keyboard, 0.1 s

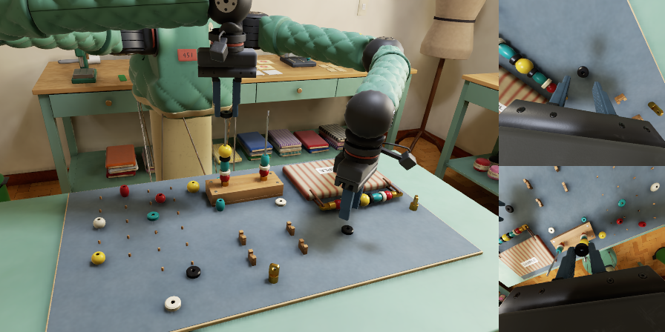R -37 255 707, 0 100 -1, -99 0 -12, 25. L 228 431 625, 0 100 0, -58 0 -81, 42. Camera 500, 2 48 88, 100 -4 0

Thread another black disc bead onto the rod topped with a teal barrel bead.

R> a1 r2 w10 x3 L> d1
